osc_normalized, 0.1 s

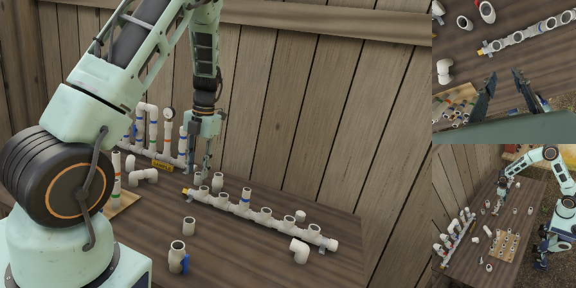R 514 43 160, -1 -1 -100, -8 -100 1, 41. Base. Camera -177 -302 564, 85 36 -37, 43 -89 12

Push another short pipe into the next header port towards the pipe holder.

[-0.062, 0.129, 0.000, -0.012, 0.007, 0.016, 0.41, 0.000, 0.000, 0.000]
